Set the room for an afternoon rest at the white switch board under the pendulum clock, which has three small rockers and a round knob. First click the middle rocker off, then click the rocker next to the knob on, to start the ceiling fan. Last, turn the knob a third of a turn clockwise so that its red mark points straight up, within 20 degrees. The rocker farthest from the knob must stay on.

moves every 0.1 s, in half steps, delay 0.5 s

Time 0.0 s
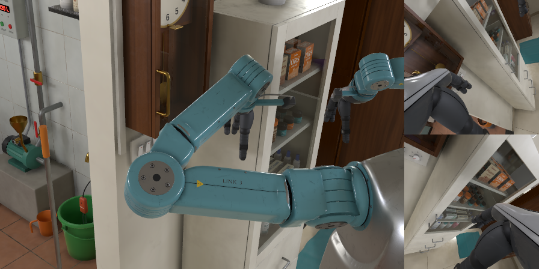C528 R594645534500600500485500599096t515488623i521606624m504606625e671602514 L524634489500600500515500401096t515512623i521394624m504394625e484615415

hold
Lt507496501i500497499m500499500
Lt537474501i501491496m500491499
Lt558443487i503475486m500478495
Lt550418467i505470479m500461483
Lt510412453i504472478m500465479
Lt486438464i503484484m500478483
Lt480467480i501495495m500491491
Lt491491494i499502502m500498499
Lt495505505i493524518m500521515
Lt492521512i491558526m500575519
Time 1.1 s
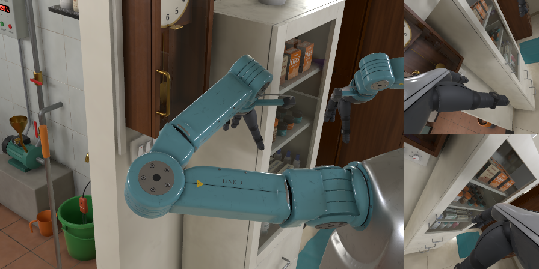C528 R594645534500600500485500599096t515488623i521606624m504606625e671602514 L524634489500600500515500401066t579446604i525369610m504362615e484615415

Lt482534511i493578518m501602484
Lt470543501i497560505m502580455
Lt471537493m502535454
Lt481523493
Lt490512497i500503499
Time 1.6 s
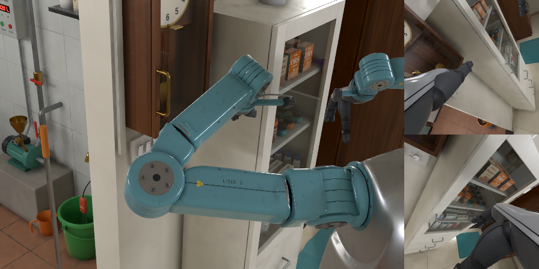C528 R594645534500600500485500599096t515488623i521606624m504606625e671602514 L524634489500600500515500401020t559403580i522375615m504361614e484615415

Lt496503497m500500498
R500502500 L500502500t498502498i501505499
R500510500e500506500 L500510500e501504496
R500520500e501516498 L500520500e502512494
R500530500e501526498 L500530500e502522494
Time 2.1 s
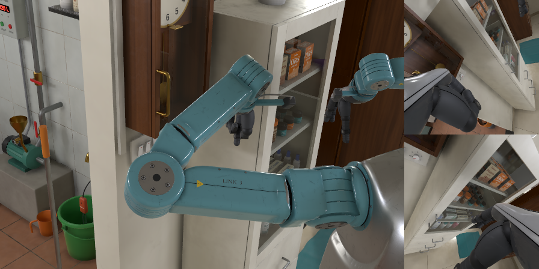C528 R594645534500600500485500599096t515488623i521606624m504606625e671602514 L524634489500600500515500401000t524453582i516447626m506456575e484615415

R500538500e500534500 L500538500e502530494
R500544500e500538500 L500546500e503532490
R500554500e500544503 L500554500e502536487
R500546500e499540502 L498546499e501534491
R500536500e500534500 L500536500e501532496
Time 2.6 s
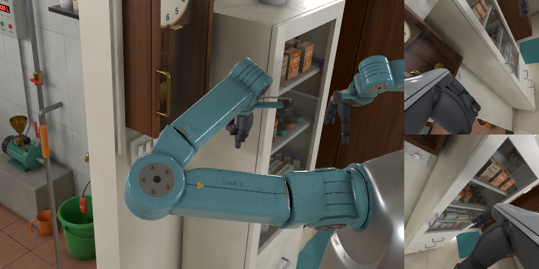C528 R594648534500600500485500599096t515488623i521606624m504606625e671605514 L524637490500600500515500401000t522456580i518453624m506456574e484618414

R500536500e500536500 L500536500e501532498
R500538500e500538500 L500536500e501534498
R499544502e499540502 L499544502e501536496
R499540502e499538502 L500540500e501534496
R500536500e500536503 L500536500e502532497
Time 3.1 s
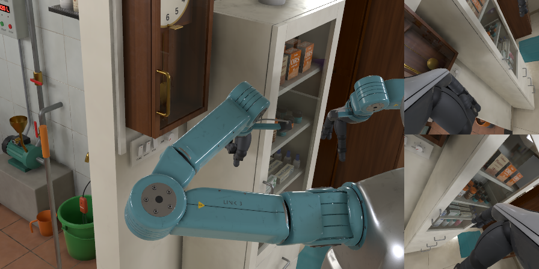C528 R594660534500600500485500599096t515488623i521606624m504606625e671615514 L524649490500600500515500401000t522456580i518453624m506456574e485627411

R501536498e502536501 L500536500e502532497
R500540500e500540503 L500540500e502536497
R500542500e500540503 L500542500e502536497
R499538502e500538503 L500540500e502534497
R500540500e500538503 L500540500e502534497
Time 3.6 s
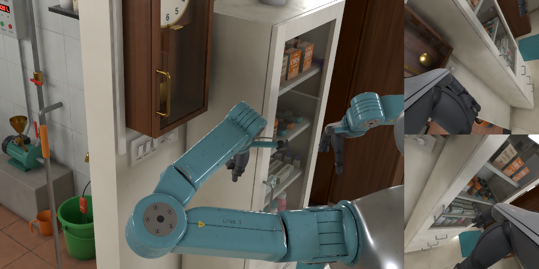C528 R593670534500600500485500599096t515488623i521606624m504606625e671625514 L524659490500600500515500401000t522456580i518453624m506456574e485636411

R500540500e500538503 L500540500e502534497
R500540500e500540503 L500540500e502534497
R500540500e499540504 L500540500e502534497
R500538500e499538504 L500538500e502532497
R500536500e500534503 L500536500e502530497
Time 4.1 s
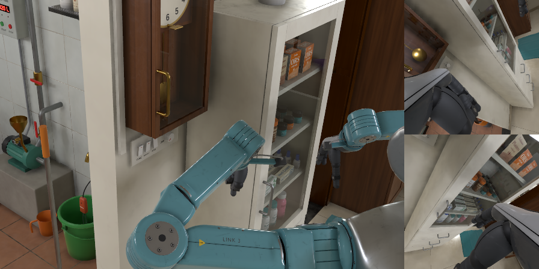C528 R594681534500600500485500599096t515488623i521606624m504606625e671636515 L524670490500600500515500401000t522456580i518453624m506456574e486645410

R500536500e500534503 L500536500e502530497
R500536500e499536504 L500536500e504530495
R500536500e499536504 L500538500e504530495
R500536500e499536504 L500536500e504530495
R500534500e499534504 L500532500e505530496
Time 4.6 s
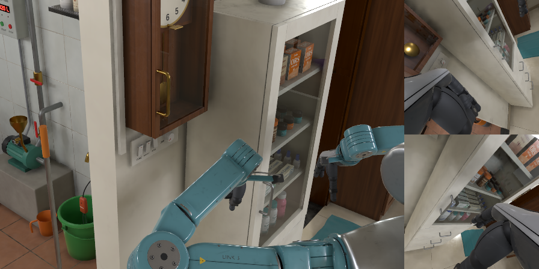C528 R594692534500600500485500599096t515488623i521606624m504606625e671646516 L524681490500600500515500401000t522456580i518453624m506456574e486654409

R500528500e499534504 L498528499e504532498
R500518500e500524503 L498520499e504524498
R501508498 Le504508495
L501502498
hold
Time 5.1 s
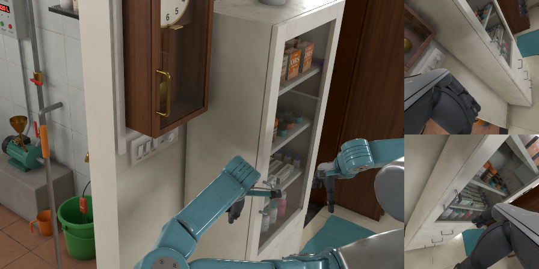C528 R594701534500600500485500599096t515488623i521606624m504606625e671655517 L524690490500600500515500401000t522456580i518453624m506456574e487662407

hold
hold
L484502525508500506500
L468500551516498512500
L455502569521498518500
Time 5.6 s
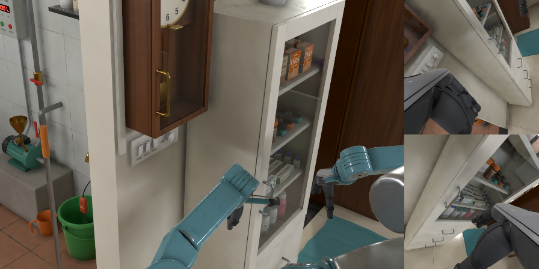C528 R594704534500600500485500599096t515488623i521606624m504606625e671658518 L524694489500600500515500401000t522456580i518453624m506456574e488665407

R499502502 L448502578525498520500
L447500580528496523500
L447500580530496524500
L450502580531498525500
L450502575531496525500
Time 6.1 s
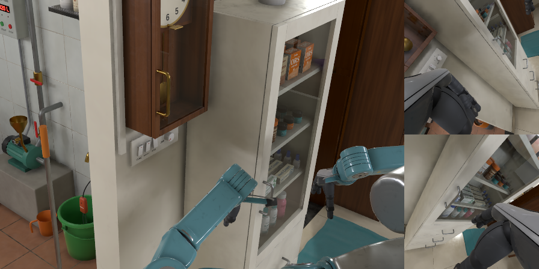C528 R594704534500600500485500599096t515488623i521606624m504606625e671658518 L520694497494600507515508402000t522456580i518453624m506456574e486666411

L453502572531496525500
L454502570531496525500
L456502567530496524500
L459502567530496524500
L461502563531496525500
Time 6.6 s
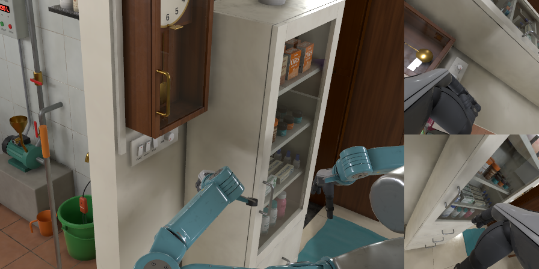C528 R594705534500600500485500599096t515488623i521606624m504606625e671659518 L505694518474591531513535407000t522456580i518454624m506456574e483676421

L462502559530494527500
L464500556528494526500
L467500555530494524500
L471500553530492524500
L472500552528492526500
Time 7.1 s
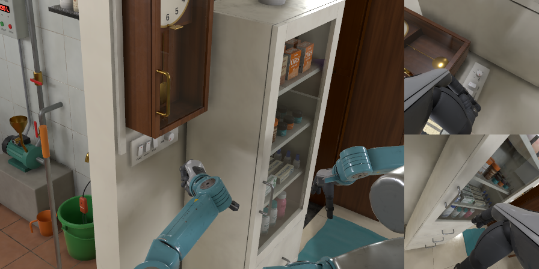C528 R594705534500600500485500599096t515488623i521606624m504606625e671659518 L492694537454572552506560421000t522456580i518454624m506456574e482693430

L475496548527492524500e531560542
L477496545527490524500e536558546
L482494541528488526500e544558549
L488494541526488526500
L492492534522488524500
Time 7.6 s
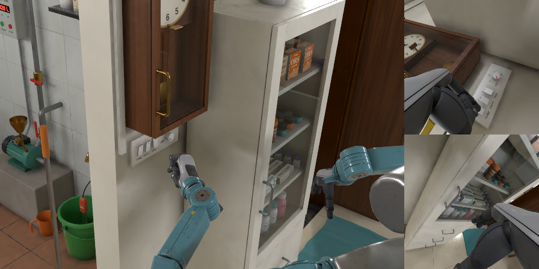C528 R594705534500600500485500599096t515488623i521606624m504606625e671659518 L482693552437545564495579439000t522456580i518454624m506456574e488711441

L494494528519488519500
L496494519514490515500
L499494512509494511500
L501496506505496506500
hold
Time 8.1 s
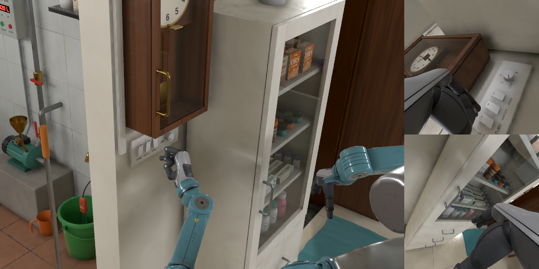C528 R594705534500600500485500599096t515488623i521606624m504606625e671659518 L477690564424514564481588457000t522456580i518454624m506456574e499725454

hold
hold
L491500513
L481500526
L475500534
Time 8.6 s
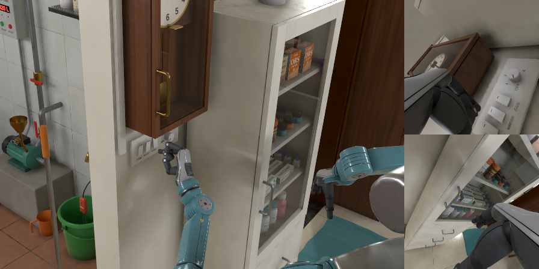C528 R594705534500600500485500599096t515488623i521606624m504606625e671659518 L476688568420500559474590464000t522456580i518454624m506456574e503727459

L473500534
L473498527
L476500520
L479500515
L485500511
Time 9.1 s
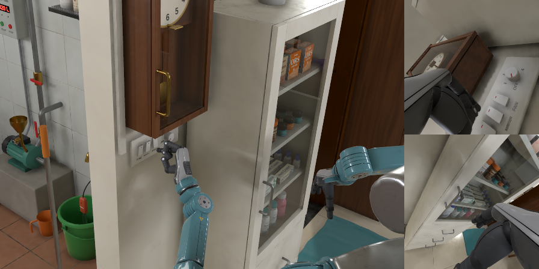C528 R594705534500600500485500599096t515488623i521606624m504606625e671659518 L474688571419500559474590464000t522456580i518454624m506456574e505725463

L490502507
L487504508i499498501
L487504508
hold
Li499494502
